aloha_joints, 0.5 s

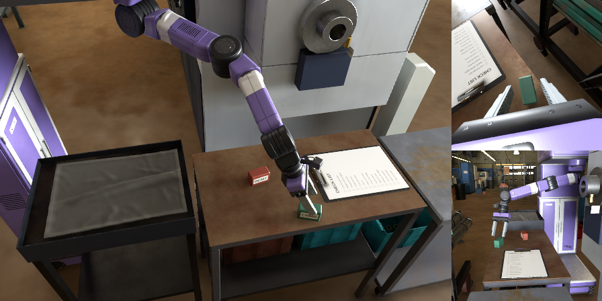R joints 42 87 109 43 107 62 108, 761 -657 80, 46 -20 -87, -39 -92 0, 64. Torso joints 362. Camera 363 -1232 938, 15 69 -70, 98 -21 1
[0.737, 1.516, 1.905, 0.742, 1.869, 1.087, 1.891, 0.58, 0.362]

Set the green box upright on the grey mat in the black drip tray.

[0.781, 1.439, 1.917, 0.631, 1.881, 1.020, 1.919, 0.58, 0.362]
